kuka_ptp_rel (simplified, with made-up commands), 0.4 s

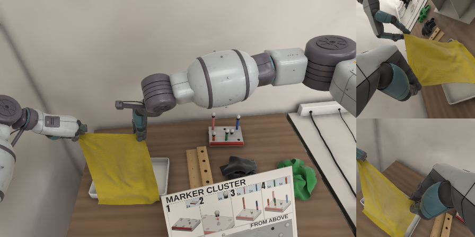R joints 103 9 -94 97 56 -74 99, 657 262 325, -10 25 -96, 99 -1 -11, 0, tips 22 50 153, 33 64 156, 6 60 154. L joints 55 65 -29 87 106 -73 -97, 713 479 325, 50 -4 -87, 9 100 1, 0, tips 13 -52 152, 27 -55 152, 6 -67 157. Torso joints 531. Base. Camera 28 240 931, 73 -14 -66, -24 -97 -6

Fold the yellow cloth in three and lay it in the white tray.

R: PTP_REL {A1 -1.89, A2 0.19, A3 -0.63, A4 -3.15, A5 -1.28, A6 2.48, A7 -2.28}
L: PTP_REL {A1 2.51, A2 -4.13, A3 -1.96, A4 -4.82, A5 -2.47, A6 -1.82, A7 -0.50}
